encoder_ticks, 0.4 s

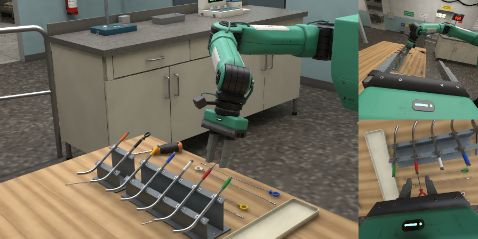R joints 98 14 -99 70 -94 74 51, 756 -32 960, 29 3 -96, 11 -99 0, 36. L joints 38 32 7 97 -69 87 -45, 603 292 1123, 21 -98 -7, -98 -20 -3, 110. Torso joints 578. Camera 1505 825 1492, -56 -75 -35, -80 60 -2
3159,2211,917,2842,982,2895,2623,36,2475,2418,2129,3149,1268,3042,1541,110,578

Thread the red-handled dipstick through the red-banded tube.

3198,2310,867,3100,783,2787,2832,36,2474,2417,2129,3148,1268,3042,1540,110,579
